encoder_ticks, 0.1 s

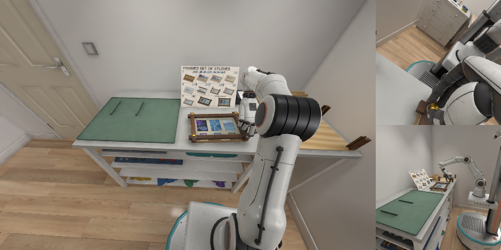R joints 5 29 78 -62 140 115, 541 -95 76, 1 -2 -100, -99 -11 0, 10, tips 22 49 176, 34 80 178, 9 82 177, -14 61 80, -31 59 72. Torso joints 340. Base. Camera 22 168 609, 70 10 -71, 15 -99 0
2106,2381,2931,1339,3643,3353,10,22,49,176,34,80,178,9,82,177,-14,61,80,-31,59,72,340,0,0,2048

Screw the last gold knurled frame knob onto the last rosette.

2171,2409,2892,1460,3684,3548,0,24,58,173,33,76,177,9,75,175,-14,62,79,-30,59,73,339,0,0,2048
